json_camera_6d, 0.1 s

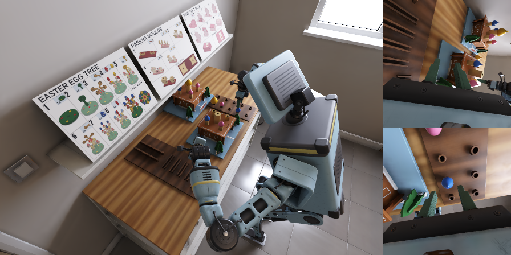R 331 -167 1393, 2 68 73, 51 -64 58, 48. L 12 92 1051, -13 -10 99, 37 -93 -5, 33. Base. Camera 1858, -1 -68 -74
{"right": {"position": [0.331, -0.167, 1.393], "rotation": [-0.862, -0.361, 0.357, 0.507, -0.637, 0.580], "gripper": 0.048}, "left": {"position": [0.012, 0.092, 1.051], "rotation": [-0.922, -0.354, -0.156, 0.365, -0.930, -0.047], "gripper": 0.033}, "base": [0.000, 0.000, 0.000]}

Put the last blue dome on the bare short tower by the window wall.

{"right": {"position": [0.332, -0.156, 1.406], "rotation": [-0.862, -0.364, 0.354, 0.507, -0.638, 0.580], "gripper": 0.048}, "left": {"position": [0.012, 0.092, 1.051], "rotation": [-0.922, -0.354, -0.156, 0.365, -0.930, -0.047], "gripper": 0.033}, "base": [0.000, 0.000, 0.000]}
